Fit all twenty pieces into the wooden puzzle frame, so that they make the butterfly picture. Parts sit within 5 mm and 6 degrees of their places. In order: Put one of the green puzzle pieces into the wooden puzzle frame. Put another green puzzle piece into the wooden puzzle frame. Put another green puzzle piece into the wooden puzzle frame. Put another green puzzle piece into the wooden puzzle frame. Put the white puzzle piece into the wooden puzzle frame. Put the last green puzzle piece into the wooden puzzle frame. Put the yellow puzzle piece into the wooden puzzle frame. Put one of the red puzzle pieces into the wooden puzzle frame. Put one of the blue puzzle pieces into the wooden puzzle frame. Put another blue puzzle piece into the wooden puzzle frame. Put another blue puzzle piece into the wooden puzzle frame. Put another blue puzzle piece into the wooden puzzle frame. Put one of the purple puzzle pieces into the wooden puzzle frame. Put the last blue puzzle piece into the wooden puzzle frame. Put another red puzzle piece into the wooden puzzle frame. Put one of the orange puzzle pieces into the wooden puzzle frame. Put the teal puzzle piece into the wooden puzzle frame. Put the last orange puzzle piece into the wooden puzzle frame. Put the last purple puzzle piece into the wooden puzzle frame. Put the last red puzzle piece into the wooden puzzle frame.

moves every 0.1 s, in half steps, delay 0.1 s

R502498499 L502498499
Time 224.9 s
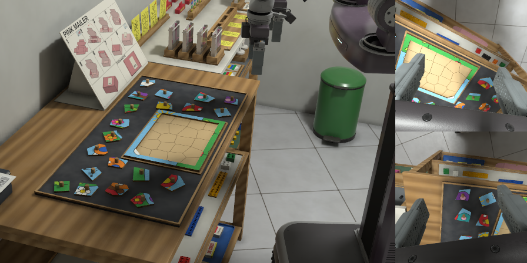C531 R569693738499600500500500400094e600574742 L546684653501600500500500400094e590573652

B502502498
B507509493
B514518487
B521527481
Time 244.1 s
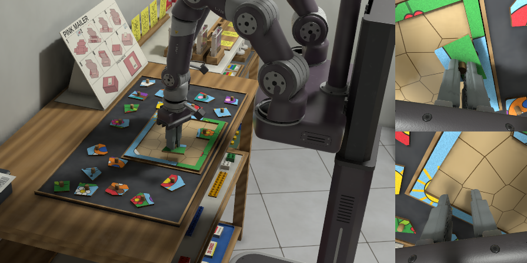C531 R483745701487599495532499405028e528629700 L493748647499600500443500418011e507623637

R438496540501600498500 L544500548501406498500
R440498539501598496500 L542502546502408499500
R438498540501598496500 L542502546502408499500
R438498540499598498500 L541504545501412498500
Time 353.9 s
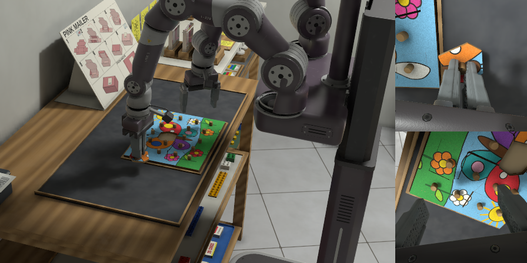C531 R509735689494599508415499448094e544614688 L468748636500600500441500420011e495626628

R529470544496410495500 L540500582500594500500
R527472544498410494500 L538502583500594500500
R527474544500410494500 L538502583502596499500
R526474542500410494500 L537504581501594498500
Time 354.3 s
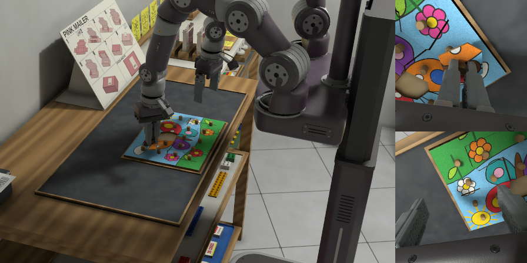C531 R515729699493600502467499406094e546607696 L476748654499600499402499480011e501627641

R528474542501410496500 L538504579500590500500
R526476542501410496500 L535504573500584500500
R526478541502412493500 L530504562502572499500
R523478537503418495500 L521506546502552499500
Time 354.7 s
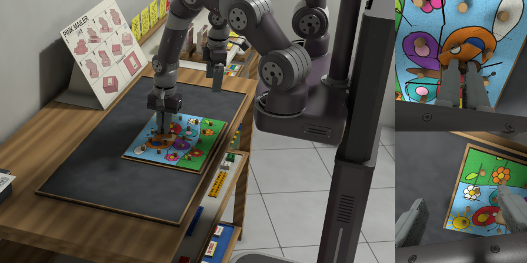C531 R521724708497600499533500406094e552603702 L485749670500600499410500544011e507629651

R519482530503434497500 L510516522502528499500
R515486523503450497500 L504528505
R508492512501472498500 L499522498
L499506498
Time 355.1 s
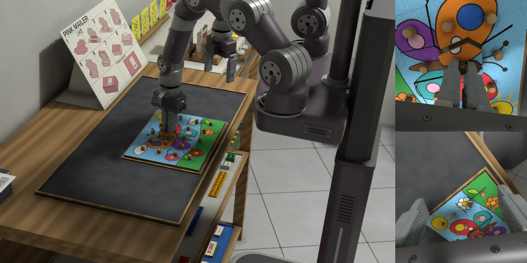C531 R524720715499600499571500430094e555601704 L487754675500600500420500560011e507634654

hold
hold
hold
hold
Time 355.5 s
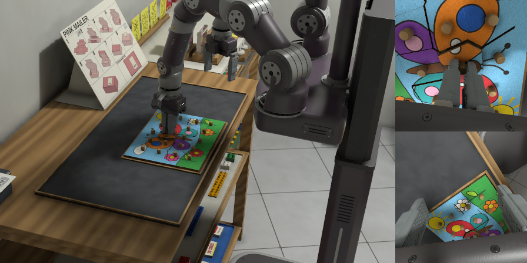C531 R524720715500600499572500430094e555601704 L487754675500600500420500560011e507633653

R501498496
L499498496
hold
L501498498
hold
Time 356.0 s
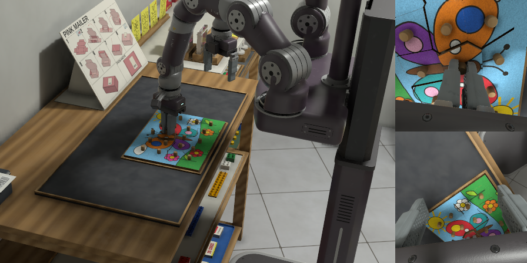C531 R524720714500600499572500430094e555601704 L486754675500600500420500559011e507633653

R501500498
L502500499
hold
L501504498
L501508498
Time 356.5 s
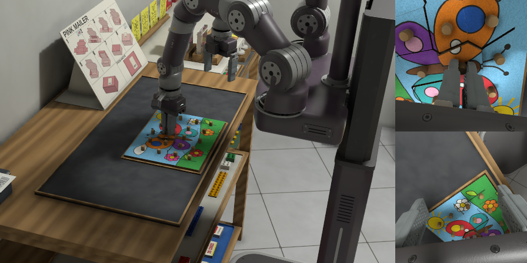C531 R524720714500600499572500430094e554601704 L486754675500600500420500559011e507634653

L500508500
L502504499
hold
L501500498
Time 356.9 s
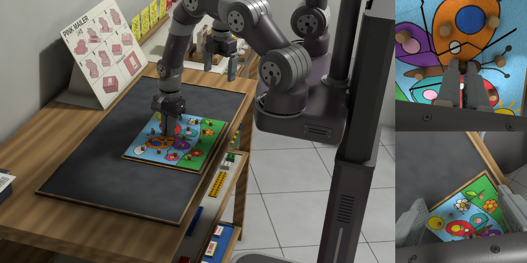C531 R524720714500600499572500430094e554601704 L486756675500600500420500559011e507635654

hold
L501500498
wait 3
L502498499500500500510
hold
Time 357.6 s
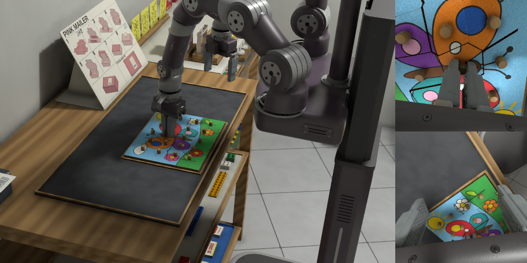C531 R524720714500600499572500430094e554601704 L486756675500600500420500559011e507635654

hold
hold
L499488498
L501468498
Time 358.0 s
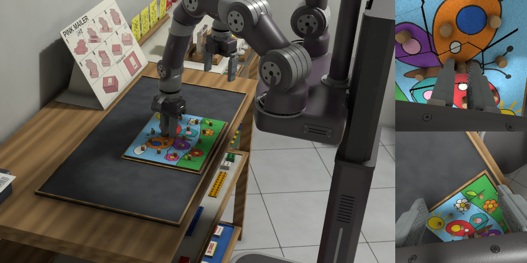C531 R524720714500600499572500430094e554601704 L486756675500600500420500559021e507635654

L504454484500496500540
L507454459500484500540
L512452430500474500540
L517444410500466500534
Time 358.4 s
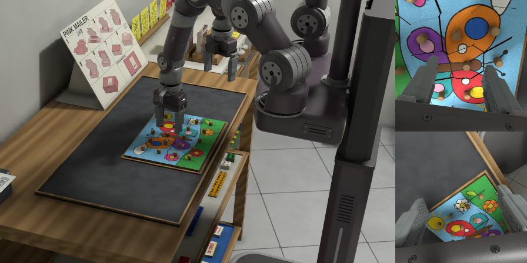C531 R524720714500600499572500430094e554601704 L487746667500600500414500551080e508624647

L516438400500462500500
L517440398498462499500
L519444397498460499500
R502498499 L519448397498460501500
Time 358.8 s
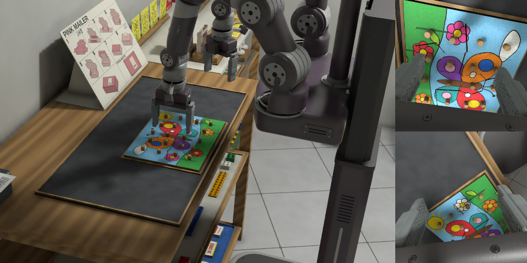C531 R524720714500600499572500430094e554601704 L490733645500600501403499524094e511610632

L516450402498462501500
L517454404498464499500
L516462415499468498500
L512470432499474498500
